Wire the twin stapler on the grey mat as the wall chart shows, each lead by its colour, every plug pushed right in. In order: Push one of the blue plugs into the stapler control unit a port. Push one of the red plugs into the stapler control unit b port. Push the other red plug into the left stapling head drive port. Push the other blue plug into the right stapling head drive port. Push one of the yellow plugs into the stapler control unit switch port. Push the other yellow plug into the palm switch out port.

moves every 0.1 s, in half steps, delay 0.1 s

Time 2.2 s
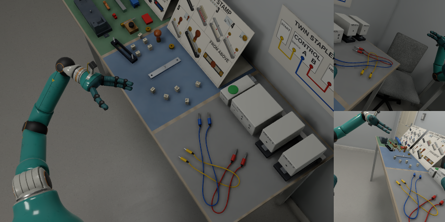C561 R503764279466507594590472535126t500425646i512574647m488574647e494828210 L440765410585507448454461420126t500575645i512426647m488426647e349807399

hold
Re498492470
Re494478428
R499500498e491462406
R497498499
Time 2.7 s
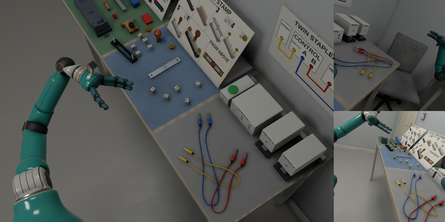C561 R503764279466507594590472535126t500425646i512574647m488574647e493826204 L440765410585507448454461420126t500575645i512426647m488426647e349807399

R497496499502500499500
hold
hold
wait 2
B505501502
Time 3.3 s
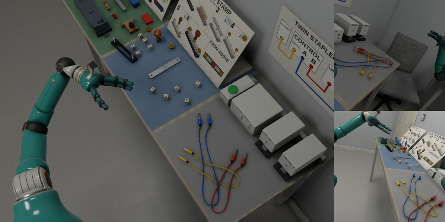C561 R503763279466506594589472535126t500425646i512574647m488574647e493826204 L440765410585507448454461420126t500575645i512426647m488426647e349807399

B514504505
B526508509
B538511513
B547514517
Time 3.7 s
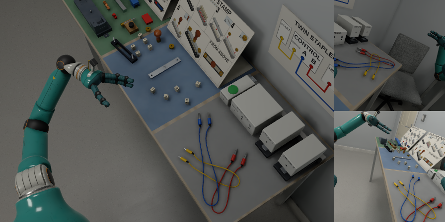C561 R507763286464506593589471536126t500425646i512574647m488574647e502826215 L442764416586507450456462419126t500575645i512426647m488426647e353807406

R503502503 B554516519
B559517520
B561517521
B560518521
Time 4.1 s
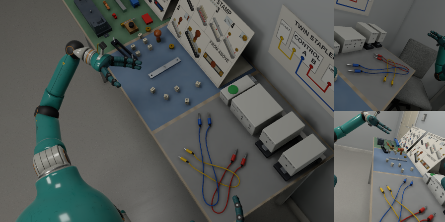C561 R523763313459506591586472541126t500425646i512574647m488574647e523826242 L451765439589507455461461417126t500575645i512426647m488426647e362807423

B558517521
B553516519
B546514516
B537511513
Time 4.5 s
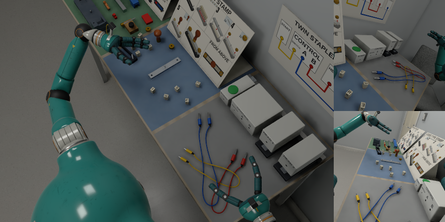C561 R538764341453506588584472547126t500425646i512574647m488574647e540826268 L458765462591507460466461414126t500575645i512426647m488426647e370807439

B527507510
B515504505
hold
hold
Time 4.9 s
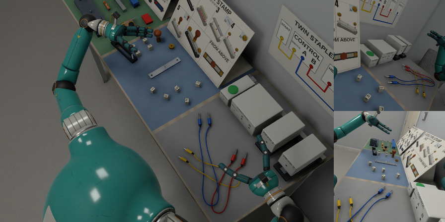C561 R543764352451506587583472549126t500425646i512574647m488574647e546826277 L460765471592507462468461414126t500575645i512426647m488426647e372807445

hold
hold
hold
hold
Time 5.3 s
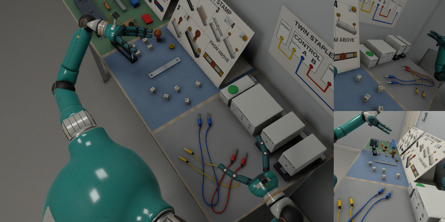C561 R543763351451506587583472549126t500425646i512574647m488574647e546826276 L460765470592507462468461414126t500575645i512426647m488426647e372807445

hold
hold
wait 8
R497502508490498513500t500507500i500494500m500494500
R494506516481494526500t500512500i500488500m500488500
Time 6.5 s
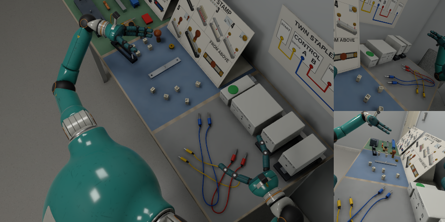C561 R543763352450507587583476550126t500426646i512573647m488573647e546826276 L460765471592507462468461414126t500575645i512426647m488426647e372807445

R491510524473492534500t500511500
R491512528467492539500t500509499i500490499m500490499
R490512531462492543500t500507500i500489500m500489500
R488512532459492545500t500506500i500489500m500489500
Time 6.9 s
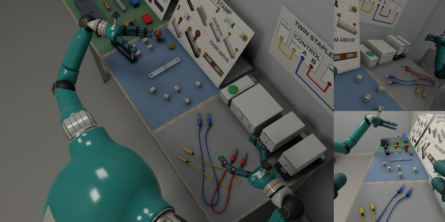C561 R540766358442511581581513556101t500440646i512558647m488558647e550821276 L460765471592507462468461414126t500575645i512426647m488426647e372807445

R486514533456494544500t500506500i500488500m500488500
R485514531455494542500t500506500i500489499m500489499
R483516532454496540500t500507500i500488494m500488494
R485516531451498537500t500508500i500488489m500488489
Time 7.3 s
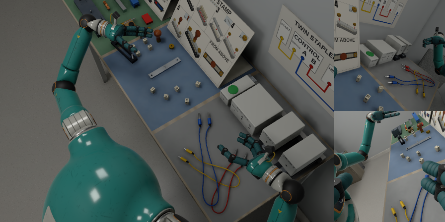C561 R537770365434518573567557548080t500447646i512544645m488544645e554815276 L460765471592507462468461414126t500575645i512426647m488426647e372807445

R483516532450498535500t500509499i500487485m500487485
R483518532449500534500t500509496i500489489m500489489
R483518532446502531500t500509492i500490494m500490494
R485518531445504529500t500509489i500490498m500490498
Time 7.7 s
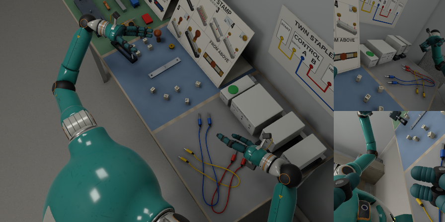C561 R533774371428527564548586519054t500458642i512529631m488529631e560806279 L460765471592507462468461414126t500575645i512426647m488426647e372807445

R485520531446506526500t500512487i500494499m500494499
R483520532445508525500t500510491i500494500m500494500
R483520532444510521500t500508495
R483520532443512519500t500506498i500497500m500497500
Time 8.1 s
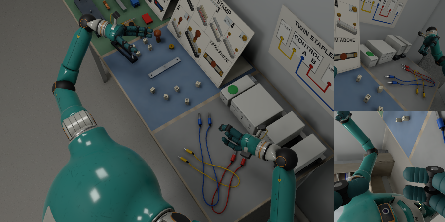C561 R529778378425538554531593478034t500471630i512522631m488522631e564798284 L460765471592507462468461414126t500575645i512426647m488426647e372807445

R484520529443516519500t500506500
R484522529442518517500
R485522531442518513500t500504499i500498499m500498499
R485522531443520510500t500503500i500499500m500499500
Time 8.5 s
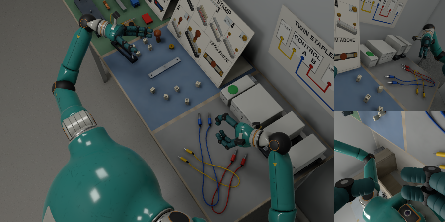C561 R526784384425550544514577437027t500476630i512520631m488520631e568790293 L460765471592507462468461414126t500575645i512426647m488426647e372807445

R486522528444524507500t500502499i500498499m500498499
R486522528444526507500t500504498i500496498m500496498
R487524530445530505500t500501500i500501500m500501500
R489524529446532502500
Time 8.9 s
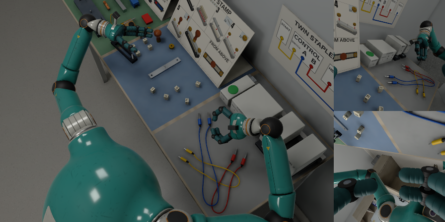C561 R523789391429562534495544410020t500480628i512517629m488517629e569782302 L460765471592507462468461414126t500575645i512426647m488426647e372807445

R490524526447532500500
R490524526448534497500
R491524528450538496500
R493524527454540494500
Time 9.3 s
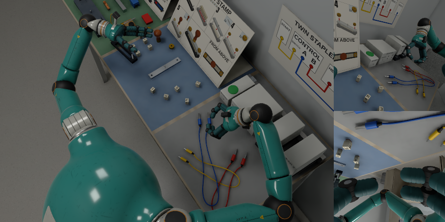C561 R521795396438574525470507405024t500479629i512520630m488520630e568775312 L460765471592507462468461414126t500575645i512426647m488426647e372807445

R494526527455542492500
R494524527457544491500
R496524526460546489500
R498526525461546487500
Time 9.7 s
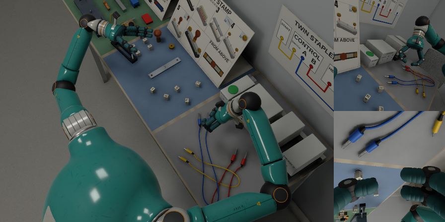C561 R521801402450585517440480422024t500479629i512520630m488520630e566769321 L460765471592507462468461414126t500575645i512426647m488426647e372807445

R500526524463548486500
R500524524465550485500
R502524523468550483500
R504526524472552482500
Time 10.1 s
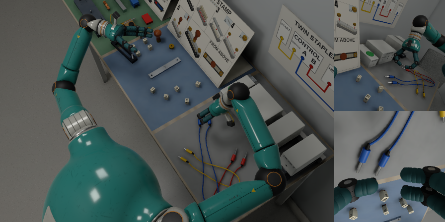C561 R521807407465593509415472456024t500479629i512520630m488520630e561763331 L460765471592507462468461414126t500575645i512426647m488426647e372807445

R505526522474552481500
R505524520477548482500
R506520517482540484500
R504514514487532486500
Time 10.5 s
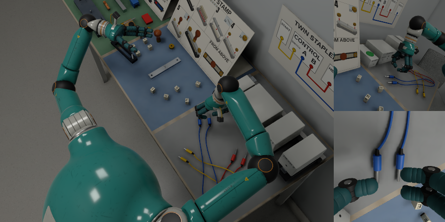C561 R523812412479598502402479494024t500479629i512520630m488520630e556760339 L460765471592507462468461414126t500575645i512426647m488426647e372807445

R503508507494520492500
hold
R500500500500500500500
hold
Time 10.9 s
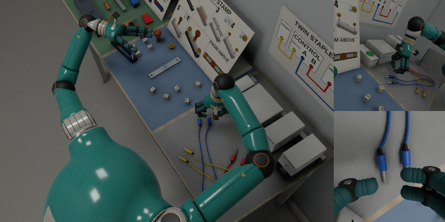C561 R523813413483598501402483503024t500479629i512520630m488520630e555759341 L460765471592507462468461414126t500575645i512426647m488426647e372807445

R500504500
R501522493500494500500
R502542486500490500500
R502554484500490500500
R501554488500492500500
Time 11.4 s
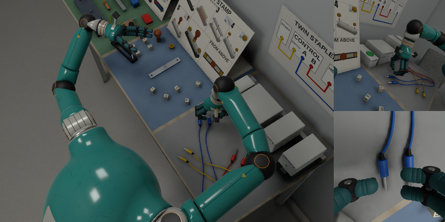C561 R524819411483599500402483498024t500479629i512520630m488520630e557763339 L460765471592507462468461414126t500575645i512426647m488426647e372807445

R501542493
R501526497
hold
hold
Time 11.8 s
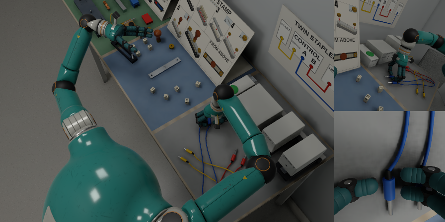C561 R524827409483599499402483496023t500479628i512520630m488520630e557767339 L460765471592507462468461414126t500575645i512426647m488426647e372807445

Rt500503501i500496500m500496500
Rt500504501
Ri500495500m500495500
Rt500503501i500495500m500495500
Rt500503500i500495500m500495500
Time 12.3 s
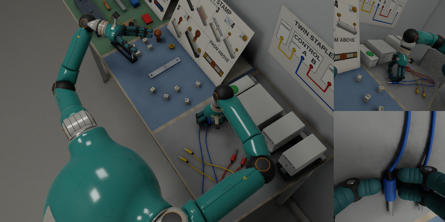C561 R524827409483599500402483496016t500483629i512516630m488516630e557767339 L460765471592507462468461414126t500575645i512426647m488426647e372807445

Ri500495500m500495500
Rt500503500i500495500m500495500
Rt500498501i500495500m500501500
R500502500i500495500
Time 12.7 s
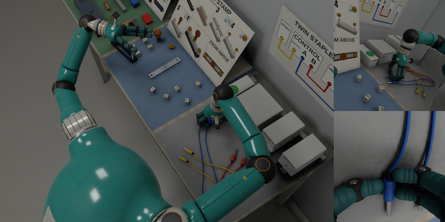C561 R524827409483599499402483496009t500485629i512510631m488512631e557767339 L460765471592507462468461414126t500575645i512426647m488426647e372807445

Ri500495500
Rt500501500i500500499m500499499
Rt500503499i500499499m500497499
Rt500505498i500498498m500495498
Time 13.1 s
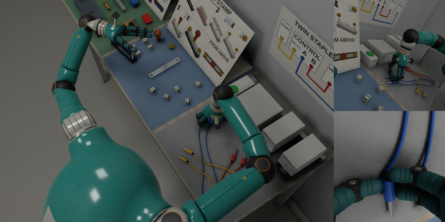C561 R524827409483599499402483496009t500484629i512508631m488513630e557767339 L460765471592507462468461414126t500575645i512426647m488426647e372807445

Rt500505498i500496498m500495498
hold
R500496500
R500492500
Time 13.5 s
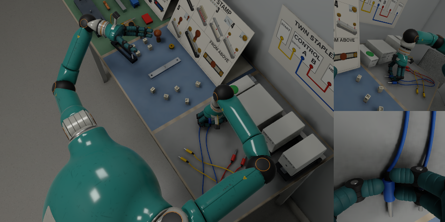C561 R524827409483599499402483496007t500486628i512508630m488512630e557767339 L460765471592507462468461414126t500575645i512426647m488426647e372807445

R500484500t500505498
R500478500
R500474500
R500476500
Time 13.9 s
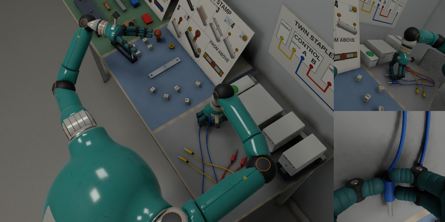C561 R524823409483599499402483496007t500486629i512508630m488512630e557764339 L460765471592507462468461414126t500575645i512426647m488426647e372807445

R500486500
hold
hold
hold
hold
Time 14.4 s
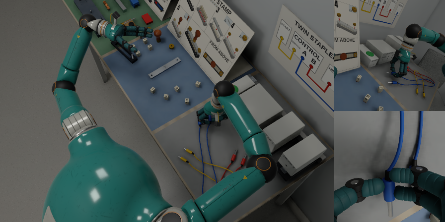C561 R524821409483598499402483496007t500486629i512508630m488512630e557763339 L460765471592507462468461414126t500575645i512426647m488426647e372807445

R506490495502514505500
R513482490504530509500t500509495i500492496m500492496
R517480484506544513500t500515491i500487493m500487493
R516482482507552516500t500517489i500485491m500485492
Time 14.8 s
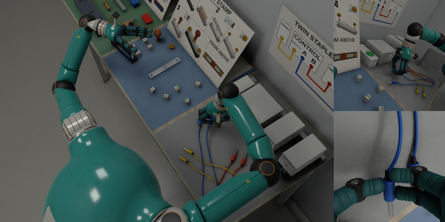C561 R526817407477597506404477515005t500487629i512507630m488511630e561763332 L460765471592507462468461414126t500575645i512426647m488426647e372807445

R520486480508556518500t500517489m500485492
R521492479509558520500m500485491
R523498479509558520500t500518488i500485491
R525502478508558518500m500484491
